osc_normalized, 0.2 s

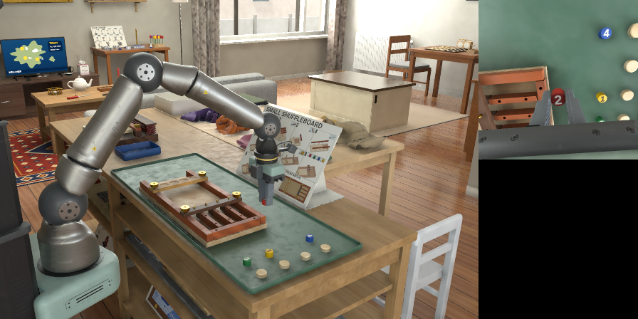R 512 -282 121, 1 0 -100, -29 -96 0, 21. Base. Camera -511 -1001 693, 73 59 -34, 63 -78 0

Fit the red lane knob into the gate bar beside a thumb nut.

[0.062, 0.293, 0.006, 0.000, 0.000, 0.000, 0.99, 0.000, 0.000, 0.000]
